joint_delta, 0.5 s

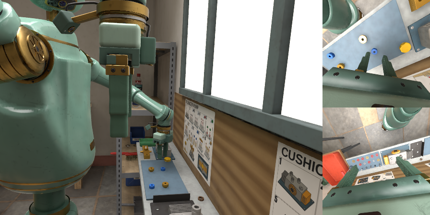R joints 17 137 -17 130 150 -77 39, 277 -402 414, 0 0 -100, 0 100 0, 110. L joints 60 52 -86 95 92 -84 29, 423 298 75, -1 0 -100, 66 75 -1, 35. Torso joints 435. Base. Camera 299 -715 480, 11 98 -16, 99 -10 3

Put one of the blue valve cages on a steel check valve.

R500499500500499500500500 L477456479438459558476500 B500500500
